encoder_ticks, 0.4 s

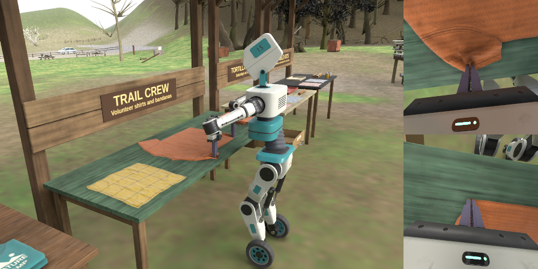R joints 80 53 -100 116 76 -77 66, 388 -221 816, 0 0 -100, 2 100 0, 3. L joints 63 62 -85 131 68 -84 68, 317 235 817, 0 0 -100, -2 -100 0, 4. Torso joints 364. Base. Camera -664 2060 1654, 48 -82 -31, -86 -50 -2
2953,2653,914,3368,2916,1176,2798,3,2762,2759,1080,3537,2822,1097,2819,4,364,0,0,2048

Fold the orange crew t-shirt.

2949,2656,912,3365,2912,1180,2795,18,2757,2757,1077,3534,2816,1101,2819,19,363,0,0,2048
